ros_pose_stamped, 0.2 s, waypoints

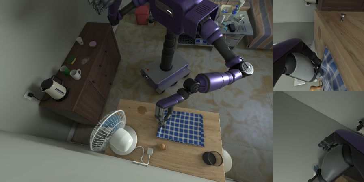R 642 -34 543, 17 97 17, 99 -16 -5, 168, tips 26 -18 216, 37 182 218, 7 183 219, -22 184 213, -49 181 180. L 771 783 30, 58 56 -59, -75 65 -11, 0, tips 26 -78 217, 38 -98 222, 7 -85 218, -22 -88 213, -48 -92 191. Camera 982 926 992, -18 -44 -88, -83 55 -11
right_pose: {position: {x: 0.6421, y: -0.0341, z: 0.5430}, orientation: {x: -0.502, y: -0.401, z: -0.573, w: 0.509}}
right_gripper: {position: 0.1680}
right_thumb: {thumb_x: 0.0261, thumb_y: -0.0185, thumb_z: 0.2162}
right_index: {index_x: 0.0369, index_y: 0.1823, index_z: 0.2183}
right_middle: {middle_x: 0.0069, middle_y: 0.1831, middle_z: 0.2193}
right_ring: {ring_x: -0.0219, ring_y: 0.1838, ring_z: 0.2128}
right_little: {little_x: -0.0491, little_y: 0.1807, little_z: 0.1800}
left_pose: {position: {x: 0.7713, y: 0.7830, z: 0.0297}, orientation: {x: -0.391, y: 0.802, z: 0.142, w: 0.428}}
left_gripper: {position: 0.0000}
left_thumb: {thumb_x: 0.0263, thumb_y: -0.0777, thumb_z: 0.2166}
left_index: {index_x: 0.0379, index_y: -0.0981, index_z: 0.2217}
left_middle: {middle_x: 0.0066, middle_y: -0.0850, middle_z: 0.2182}
left_ring: {ring_x: -0.0217, ring_y: -0.0883, ring_z: 0.2129}
left_little: {little_x: -0.0484, little_y: -0.0919, little_z: 0.1912}

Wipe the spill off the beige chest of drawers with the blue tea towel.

right_pose: {position: {x: 0.6424, y: -0.0335, z: 0.5429}, orientation: {x: -0.501, y: -0.402, z: -0.573, w: 0.509}}
left_pose: {position: {x: 0.7703, y: 0.7837, z: 0.0243}, orientation: {x: -0.390, y: 0.805, z: 0.144, w: 0.422}}
left_thumb: {thumb_x: 0.0322, thumb_y: -0.1229, thumb_z: 0.1945}
left_index: {index_x: 0.0343, index_y: -0.0645, index_z: 0.2073}
left_middle: {middle_x: 0.0080, middle_y: -0.0741, middle_z: 0.2122}
left_ring: {ring_x: -0.0216, ring_y: -0.0888, ring_z: 0.2129}
left_little: {little_x: -0.0481, little_y: -0.0925, little_z: 0.1911}
